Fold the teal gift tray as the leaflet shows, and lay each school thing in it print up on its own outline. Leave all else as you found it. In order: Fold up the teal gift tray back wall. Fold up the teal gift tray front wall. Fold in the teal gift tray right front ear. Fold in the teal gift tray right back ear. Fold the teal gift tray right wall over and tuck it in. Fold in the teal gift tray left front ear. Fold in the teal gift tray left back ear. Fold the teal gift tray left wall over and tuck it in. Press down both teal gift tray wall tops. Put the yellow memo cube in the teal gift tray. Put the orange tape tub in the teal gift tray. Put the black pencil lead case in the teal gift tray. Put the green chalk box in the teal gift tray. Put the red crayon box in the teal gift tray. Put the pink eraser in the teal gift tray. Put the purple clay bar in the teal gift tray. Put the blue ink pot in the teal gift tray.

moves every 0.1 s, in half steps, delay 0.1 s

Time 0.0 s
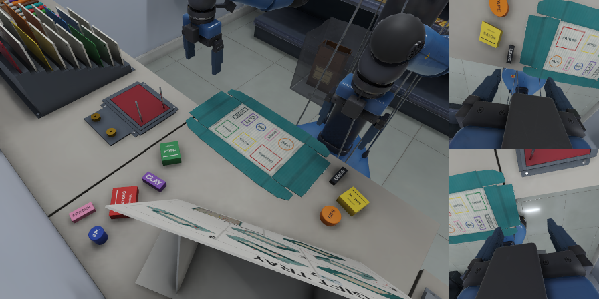C553 R488615418500600500425500566094e552578459 L571614355500600500425500566094e637580392

hold
R500494500 L500494500
R500480500e500482500 L500480500e500482500
R500464500e500464500 L500464500e500464500
R500458500e500458500 L500458500e500458500
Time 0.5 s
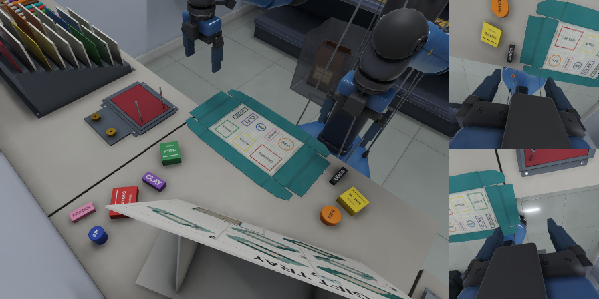C553 R487610417500600500425500566094e552574459 L571609355500600500425500566094e636576392

R502464502e502462500 L502466500e502462500
R502476500e502474500 L502478500e502474500
hold
R500500500
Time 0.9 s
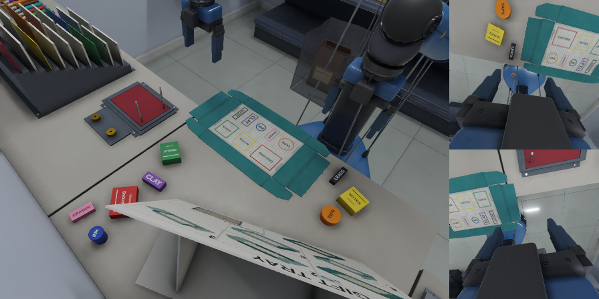C553 R488605418500600500425500566094e552568459 L571604355500600500425500566094e637571392

hold
hold
hold
B501500500
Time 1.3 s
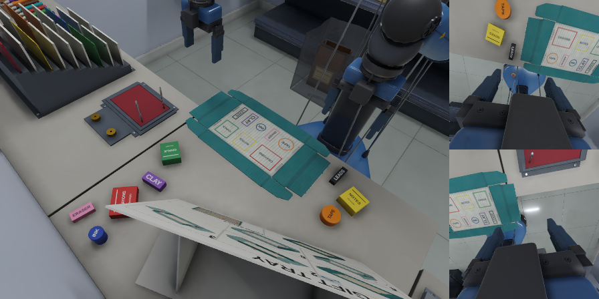C553 R488605418500600500425500566094e552569459 L571604355500600500425500566094e637571392

B505498501
B510496502
B516495504
B521494505
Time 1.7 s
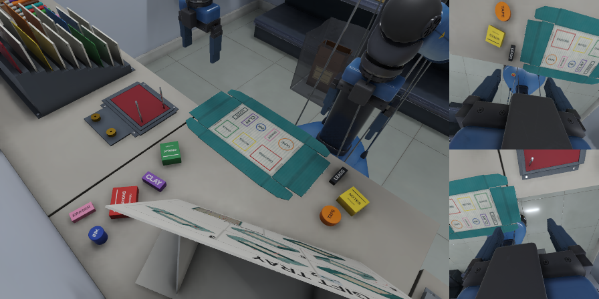C553 R485605415500600500425500566094e548569457 L568604352500600500425500566094e633571390

B525492505
B528490506
B531490507
B532489507
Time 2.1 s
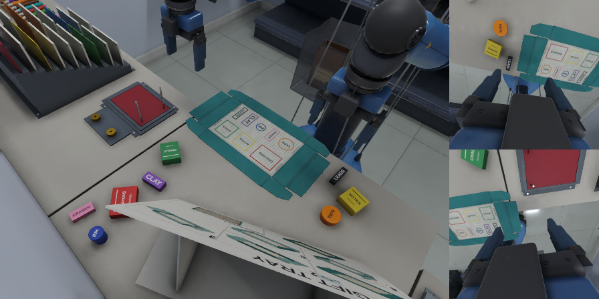C553 R474605405500600500424500564094e537569448 L559604344500600500423500564094e623571384

R500500500 B533489507
B533489507
B532490507
B529490506
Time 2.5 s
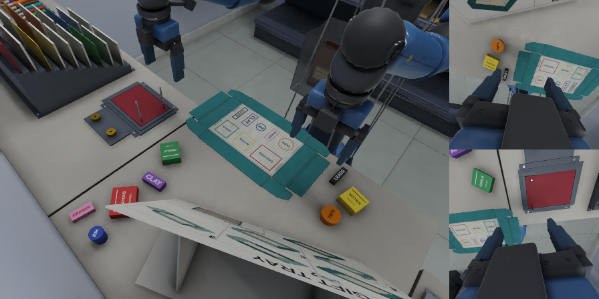C553 R462605393500600500422500563094e524569438 L548604334500600500422500563094e612571375

B526491506
B523493505
B519494504
B513496503
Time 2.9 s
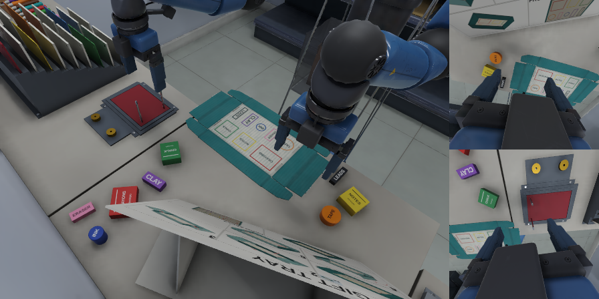C553 R453606385500600500421500562094e515569431 L540604327500600500421500562094e603571369

B508497502
hold
hold
R508500501500498500466 L503498505500502502460
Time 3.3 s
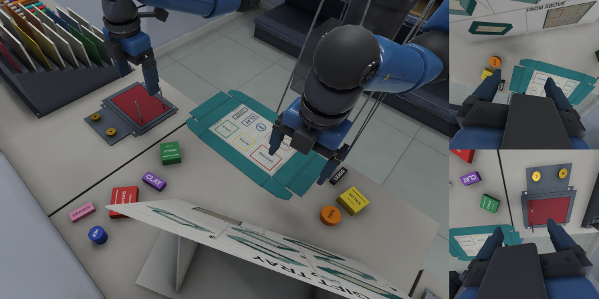C553 R451606383500600500421500561094e513569429 L538604326500600500421500561094e602571368

R537518493502486498500 L503504510499514506460
R567538483503474496500 L501512518499528510460
R574544480503468496500 L502518529498534512500
R565538483503466496500 L505520535500536512500
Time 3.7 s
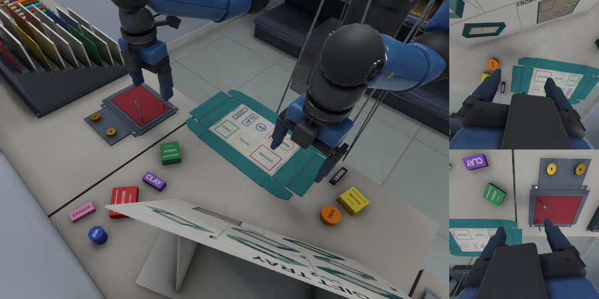C553 R463612381502600502412501547068e520571431 L539607330493600500433496574083e607573372

R559532486501466496500 L506522539500536512460
R553530485499466496500 L504522541498534514466
R548530487500466498500 L504522541498534514500
R544528486500464498500 L505522539500534512500
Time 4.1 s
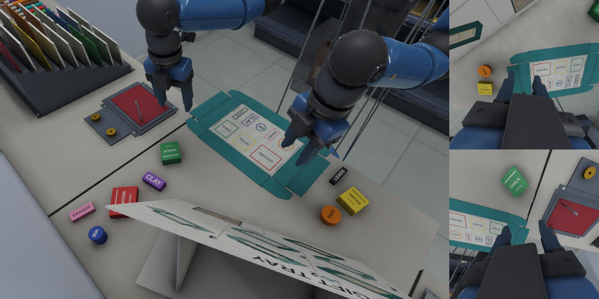C553 R475619377503600504403502522060e526573433 L540612339484599502457491590034e615576378

R542526486498464498500 L502524541500534512500
R540524486498466498500 L500524540498534512500
R540524488500466498500 L500524540498534512500
R536524489500466498500 L496524540500534512500
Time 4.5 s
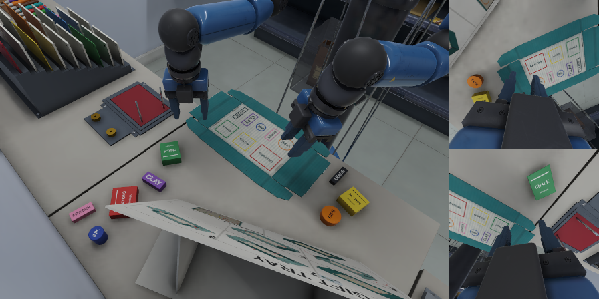C553 R485625374504600504400504495060e530574435 L540617348476597507483489598034e623577383

R534522489498466498500 L494524540500534512500
R534522487498464498500 L492524541500534514500
R534522487498466498500 L488524539498534514500
R534522489498466498500 L487524536498536512500
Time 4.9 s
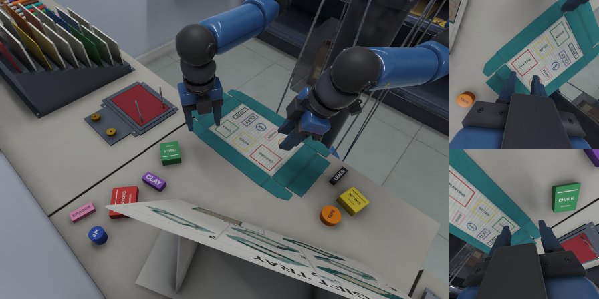C553 R492630371504600505405505468060e533575436 L538623357469594513510490599034e627577385

R532520488498466500500 L484524538500536512500
R530518488498466500500 L484524538500534512500
R530518488498464498500 L483524536498534512500
R530520488498464498500 L481524536498534514500
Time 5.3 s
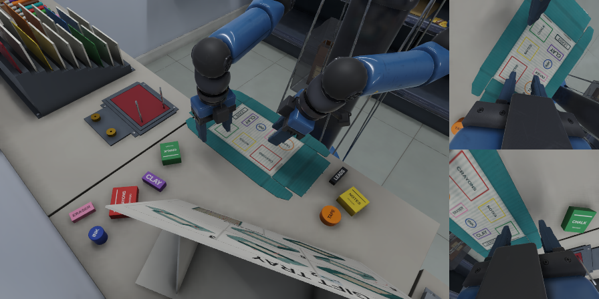C553 R498634369504600504416505447060e535575436 L535628364465592521534492594034e628577386

R530520488498466500500 L481524536500534514500
R528518490498468500500 L483524536500534512500
R515510494498480498500 L483520532500534512500
L486518526498532512500
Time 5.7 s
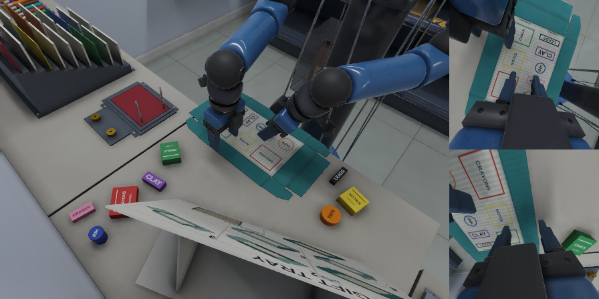C553 R505638367503600504432505427060e536575437 L531633372463588530559497581034e627577385

L494530515499520508500
R500500500 L497540504
L500532500
L502520500
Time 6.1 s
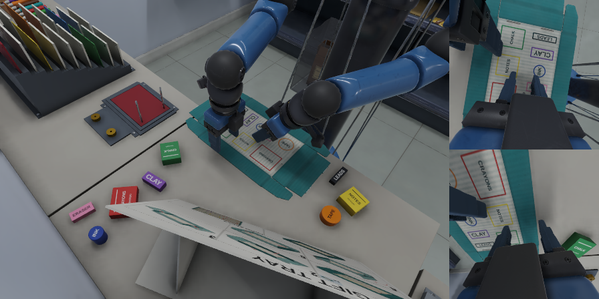C553 R505639367504600504432506427060e536575436 L529640375463587534568500573034e624577385

L500516500
L500514500
L500516500
L500522500
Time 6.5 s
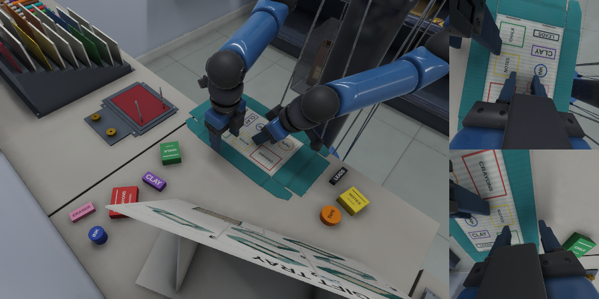C553 R505638367504600504432505427060e536575436 L530642375463586534568501573034e624577384

hold
hold
hold
hold
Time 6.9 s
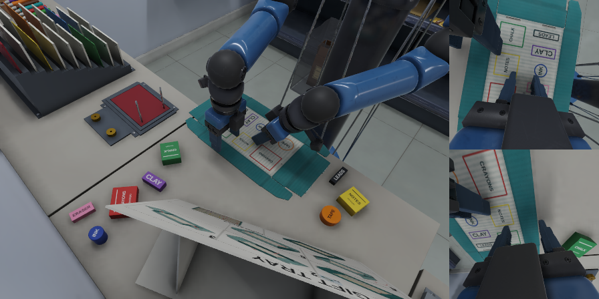C553 R505638367504600504432505427060e536575436 L530642375463586534568500573034e624577384

hold
R495500495
hold
L500522500
hold
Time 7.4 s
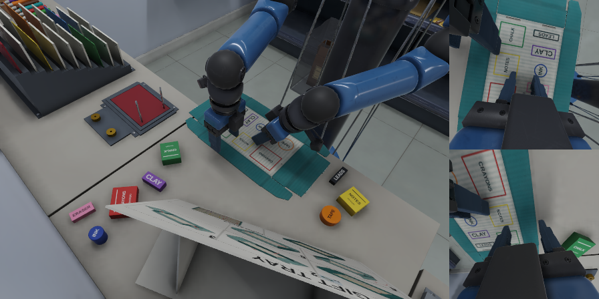C553 R505638366504600504432505427060e536575436 L530642375463586534568500573034e624577384

hold
R494518497
R494532497
R494530497 L502524502
R496520497 L504524503
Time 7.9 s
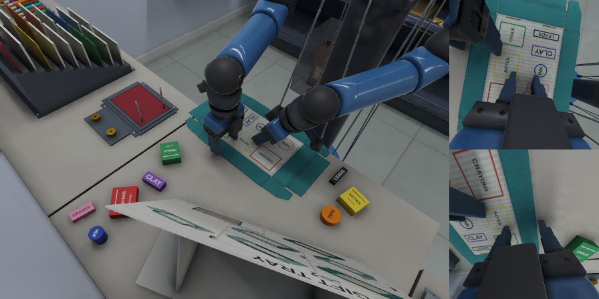C553 R504643366504600504432506427060e536575435 L530642375463586534568500573034e624577384

R502510502 L503526505
R505502505
R509502509 L502526500
R510502512 L498526498
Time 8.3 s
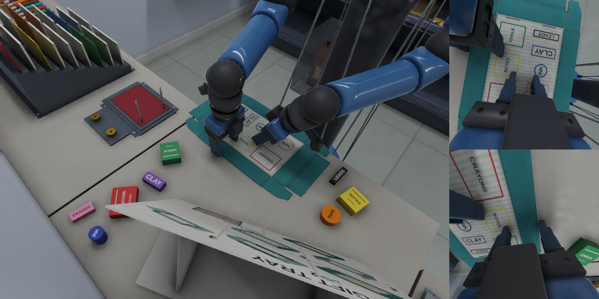C553 R505644367503600503432504427061e536575437 L530642375462586535568500573034e624577384

R508500511
R508498511
R508496511505500497500
R503492505
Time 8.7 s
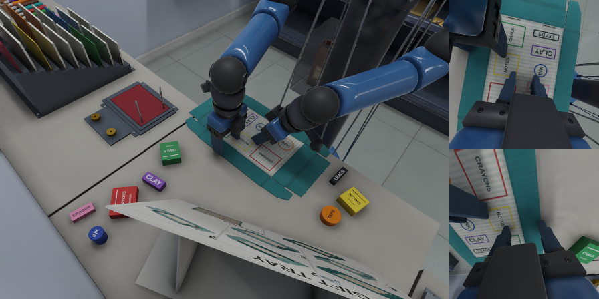C553 R507643369503600503432505427060e537576439 L530642375463586535568500573034e624577384

R498488500
R498488500
R498486500 L500526500
R500484500 L502526502
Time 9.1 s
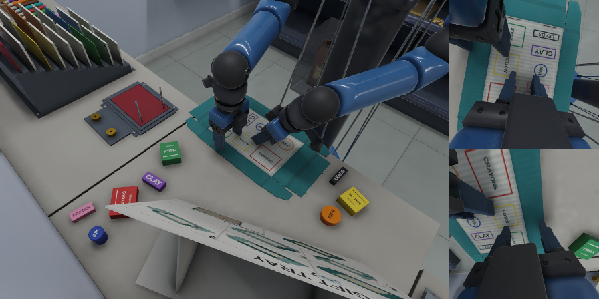C553 R507640370503600504432505427060e538576439 L530642375463586535568500573034e624577384

R500490500
hold
hold
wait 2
R488504488
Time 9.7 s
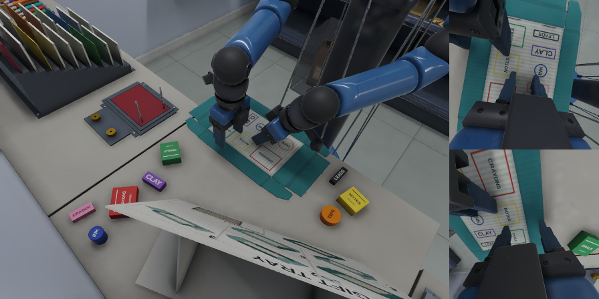C553 R507638370503600504432505427060e538576440 L530642375463586534568500573034e624577384

R479508479
R480520481
R488528488
R493526493 L504526503
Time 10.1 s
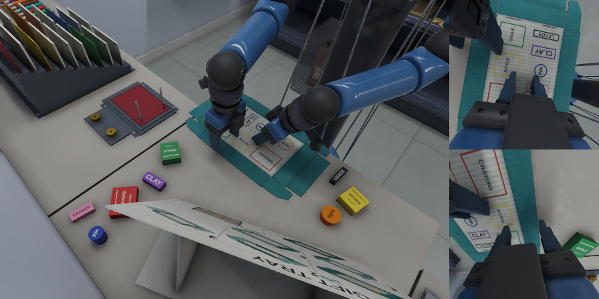C553 R504641367504600504432506427060e536575436 L530642375463586535568500573034e624577384

R496520497
R502510502
R505504507
R510502512 L502526500
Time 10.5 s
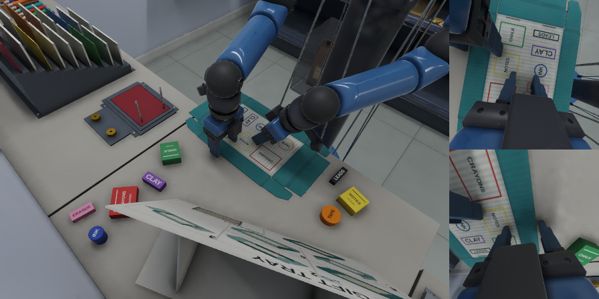C553 R504644367503600504432505427060e536575436 L530642375462586534568501573034e624577384

R512502514 L498526498
R512500514
R510498512
R510498512
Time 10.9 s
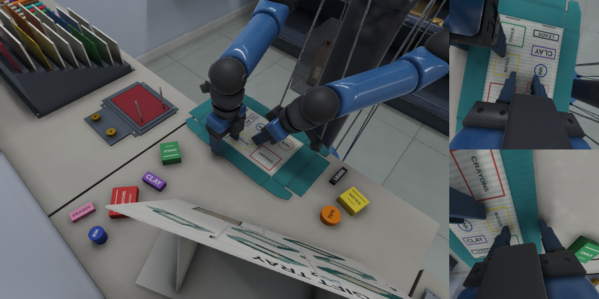C553 R505643367502600502432503427063e537576438 L530642375463586535568500573034e624577384

R512496512
R512494514
R512492514
R512488514 L500526500
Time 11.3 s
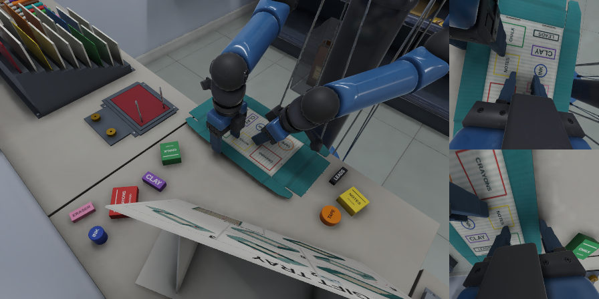C553 R505641368501600502432502427063e538576439 L530642375463586535568500573034e624577384

R510488512 L502526500
R509494509 L502526502
hold
hold
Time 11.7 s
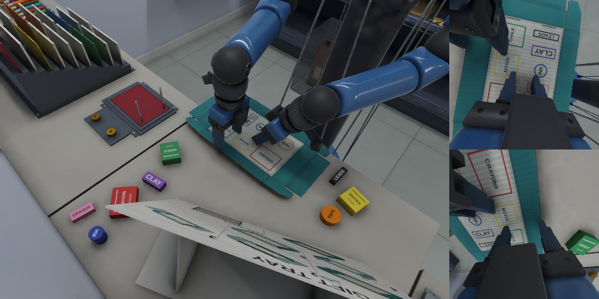C553 R507638370503600503432504427060e538576440 L530642375462586535568500573034e624577384

hold
hold
hold
hold
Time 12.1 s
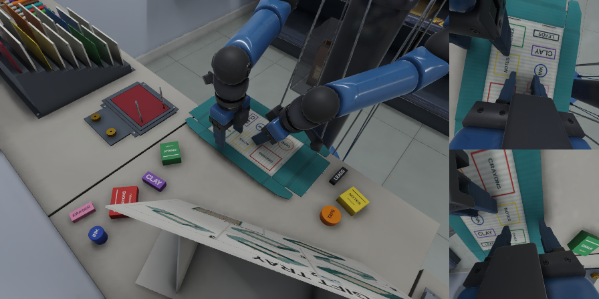C553 R507638370504600504432505427060e538576440 L530642375462586534568500573034e624577384

R496502497
hold
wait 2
R486510486
R475516476
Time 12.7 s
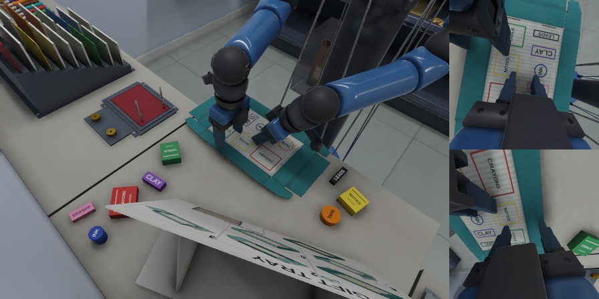C553 R507638369504600504432505427060e538576440 L530642375462586534568500573034e624577384

R480522481
R491526491
R496522497
R498516498
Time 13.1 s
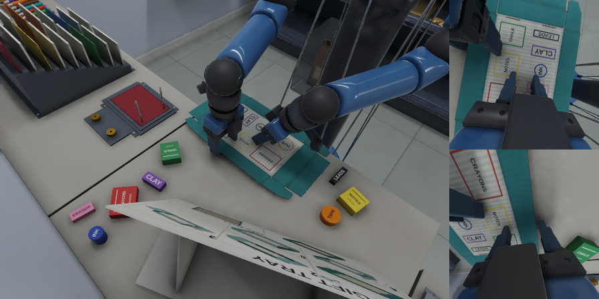C553 R504643366504600504432506427060e535575435 L530642375462586534568500573034e624577384

R500510500
R503504505
R509504509 L500526500
R510502512 L498526498
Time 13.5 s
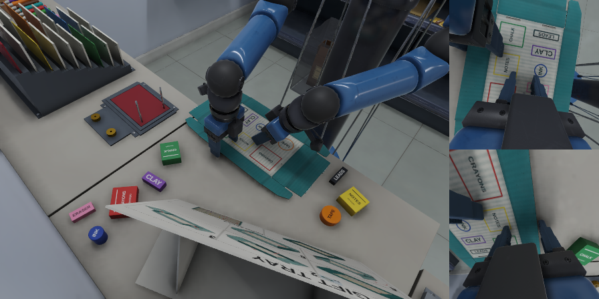C553 R505644367503600504432505427061e536575437 L530642375463586535568500573034e624577384

R507500509
R507498509
R505496507
R505496507
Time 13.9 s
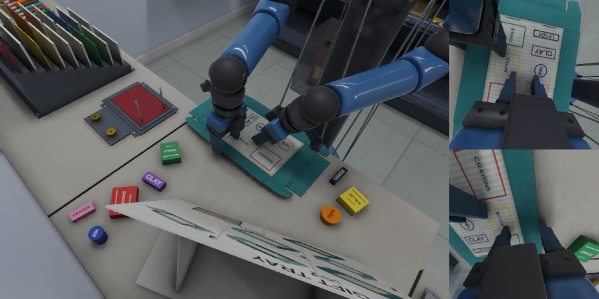C553 R505643368502600503432504427062e537576438 L530642375463586535568500573034e624577384

R505494507 L500526500
R505490507 L502526502
R509486509
R510480514
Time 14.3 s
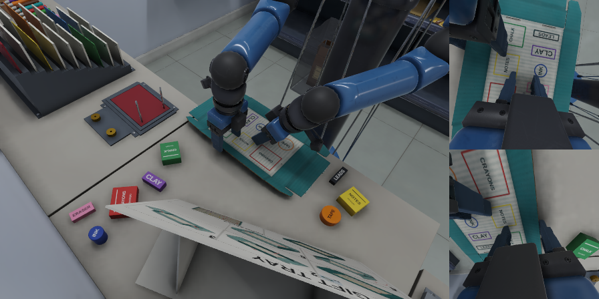C553 R506640369503600503432504427061e538576439 L530642375463586535568500573034e624577384

R514480516
R516482518
R519486521 L504526503
R519492521 L505526505
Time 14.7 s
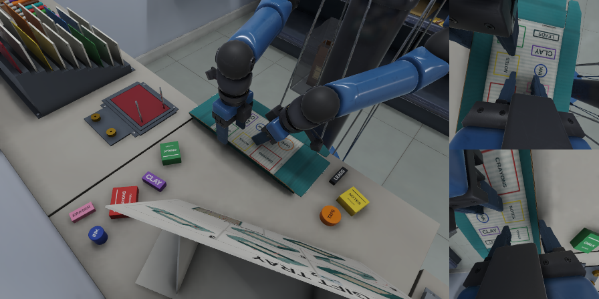C553 R510636373503600504432505427061e540577444 L530642375462586534568500573034e624577384

R519502521
R521510523
R523520525
R519528523
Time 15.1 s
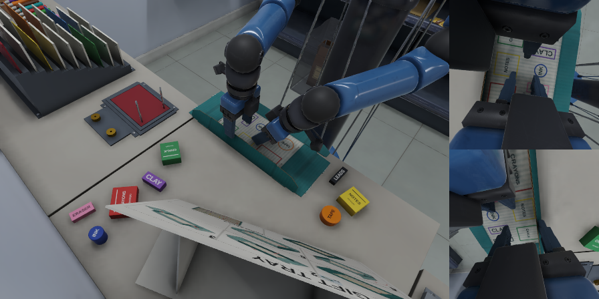C553 R515637378503600503432505427060e543577450 L530642375462586534568501573034e624577384

R514534516
R509534509
R507530509
hold
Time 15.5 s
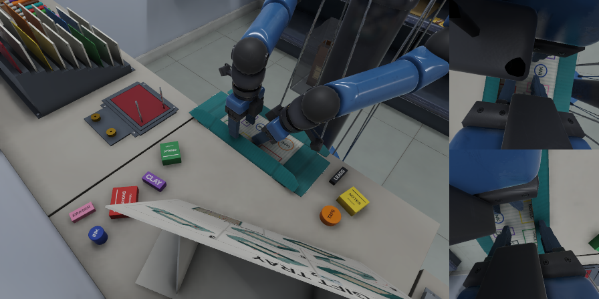C553 R517640380501600502432502427061e544577453 L530642375462586534568501573034e624577384

hold
hold
hold
hold
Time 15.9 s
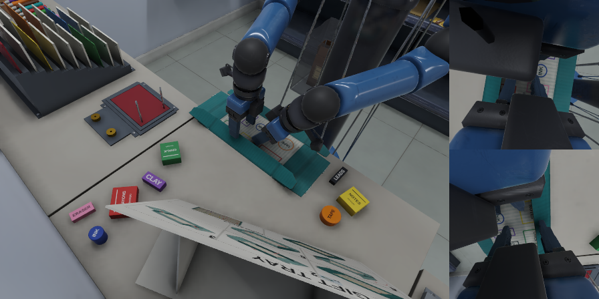C553 R517640380501600502432502427060e544577453 L530642375462586534568501573034e624577384

hold
hold
hold
hold
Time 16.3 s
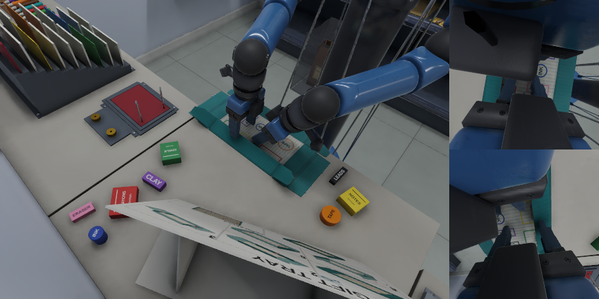C553 R517641380502600502432503427060e544577453 L530642375462586534568501573034e624577384

hold
hold
R500514502
hold
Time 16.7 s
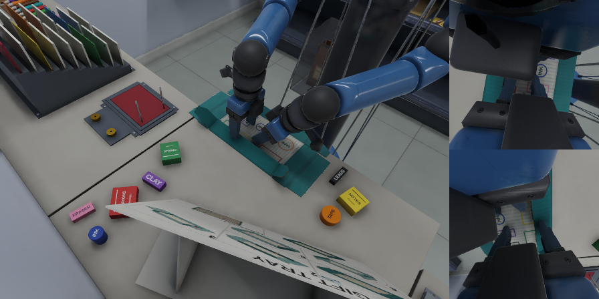C553 R517641380502600503432503427060e544577453 L530642375462586534568501573034e624577384

hold
hold
hold
R504486513500500500500
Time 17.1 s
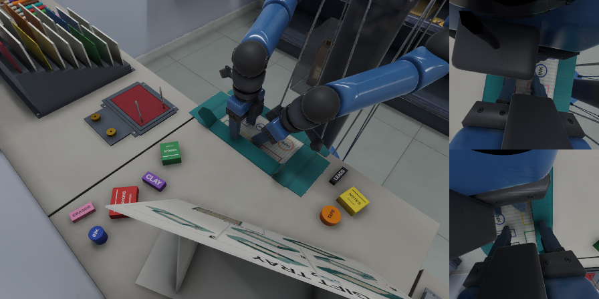C553 R517641380503600503432504427060e544577453 L530642375462586534568501573034e624577384

R514464528
R535472550498500502500
R555494565493500505500
R563512566493500507500
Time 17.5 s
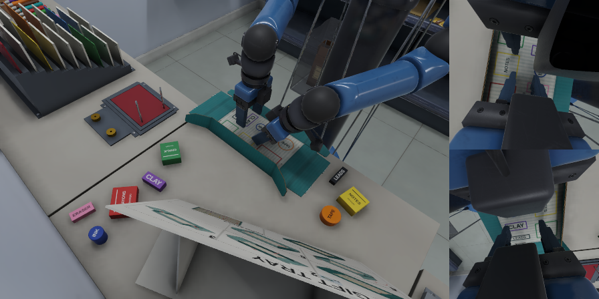C553 R523636388500600501432501427060e547577461 L530642375462586534568501573034e624577384

R559522555493500507500
R541530538493500505500
R523532520491500505500
R509530507491500507500 L507526507
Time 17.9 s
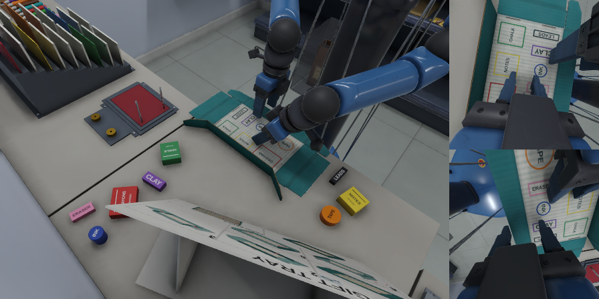C553 R535642400494600494432491427060e547572482 L530642375462586534568501573034e624577384

R500526500493498505500 L509526507
R495516495497500504500
R490504488 L509526509
R486502484 L510526512
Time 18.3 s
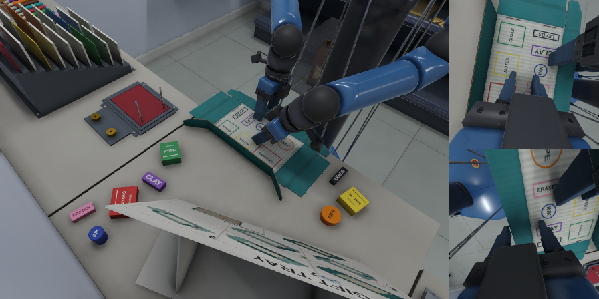C553 R535645399490599491432487428060e546572483 L530642375462586534568501573034e624577384

R484502484 L514526514
R484500484
R486496484
R486490484
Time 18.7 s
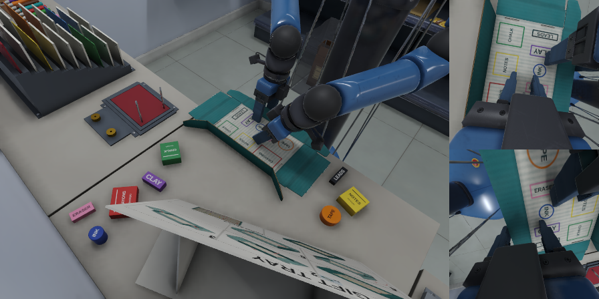C553 R534645399492599492432489427062e547572481 L530642375461586533568502573033e625577385

R488486484
R492484487
R492482487498500500500
R490482484 L509526509
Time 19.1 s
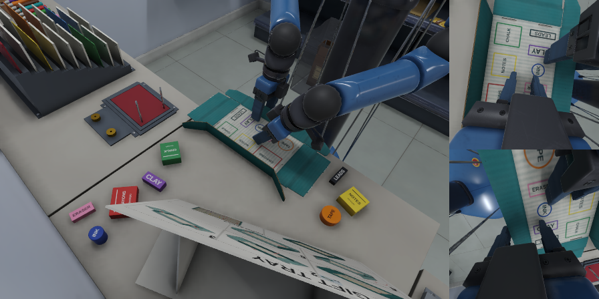C553 R533643398492599493433489427061e547572481 L530642375461586533568502573033e625577385

R490480484500502498500 L507526507
R490480484501502496500
R488482482501502496500
R485482480503502496500
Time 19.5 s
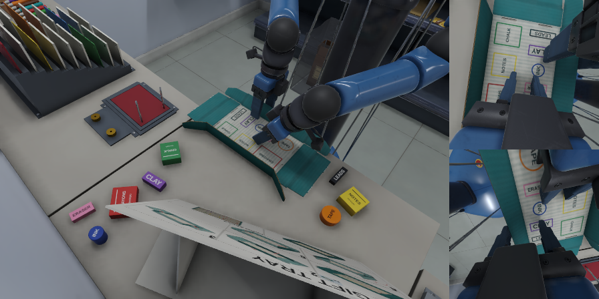C553 R532638397495600495432493427061e548573478 L530642375462586534568501573033e625577385

R481482477
R479486475500500498500 L505526507
R478490473 L505526505
R474500470
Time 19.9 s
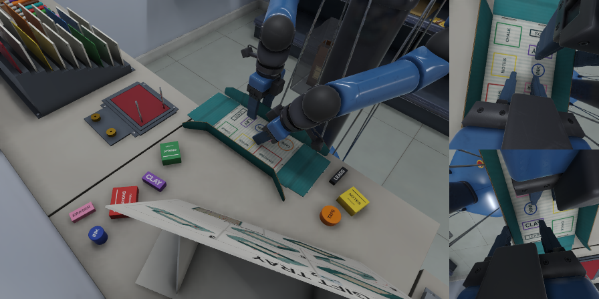C553 R529636393496600497432495426061e548574473 L530642375462586534568501573033e625577385

R474510470
R476518472
R477524477
R480530481
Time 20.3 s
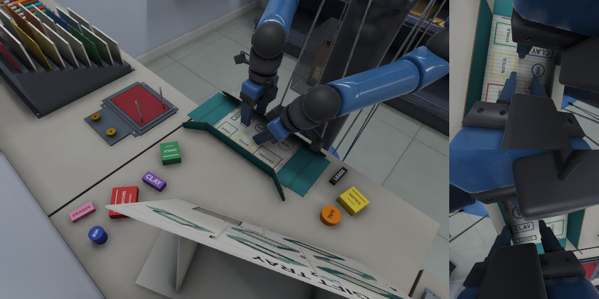C553 R523638387497600496432495427060e547576465 L530642375462586534568501573033e625577385

R486530488
R491524493
R491522495
hold
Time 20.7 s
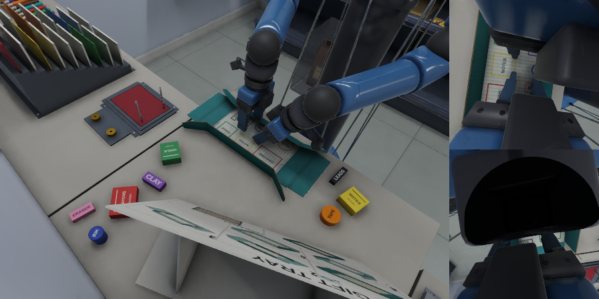C553 R522640386498600497432496426061e547576463 L530642375462586534568501573033e624577384

hold
hold
hold
hold
